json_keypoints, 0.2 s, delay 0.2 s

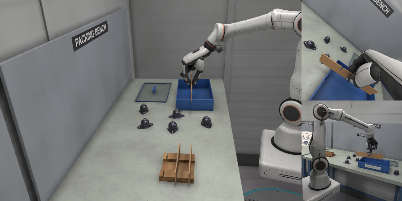R 560 -145 132, 5 -2 -100, 96 26 4, 0, tips 21 58 176, 33 77 178, 9 76 178, -14 61 80, -31 59 72. Base. Camera 218 1177 655, 37 -83 -42, -92 -38 -6
{"arm": {"points": [554.0, -142.0, 251.9, 550.1, -147.3, 131.6, 569.4, -142.0, 132.4], "thumb": [21.4, 57.6, 176.3], "index": [33.3, 76.8, 177.9], "middle": [9.1, 76.4, 177.8], "ring": [-14.1, 60.9, 79.8], "little": [-30.9, 59.1, 72.5]}, "base": [0.0, 0.0, 0.000]}

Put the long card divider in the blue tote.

{"arm": {"points": [558.8, -211.0, 245.1, 555.7, -217.6, 124.9, 574.9, -212.3, 125.8], "thumb": [23.5, 75.0, 169.9], "index": [31.8, 69.1, 174.7], "middle": [7.8, 68.1, 173.4], "ring": [-14.5, 60.6, 79.9], "little": [-30.2, 58.6, 72.9]}, "base": [0.2, -0.2, 0.000]}
